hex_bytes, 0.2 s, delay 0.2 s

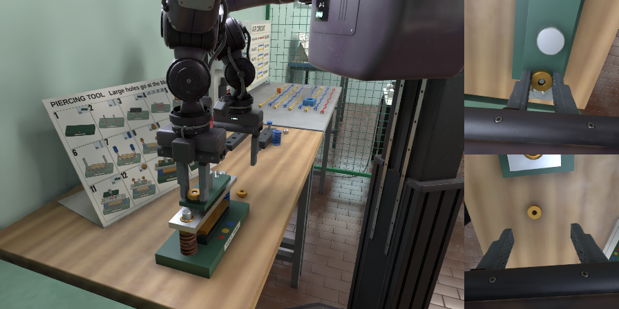R 14 320 740, 0 100 0, -94 0 35, 72. L -68 295 523, 0 100 0, 96 0 -29, 26. Base. Camera 427, 0 39 92, 100 0 0

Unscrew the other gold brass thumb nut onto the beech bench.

80080080080080080057B7FF8047FE7FE7FE29ED9C800800800
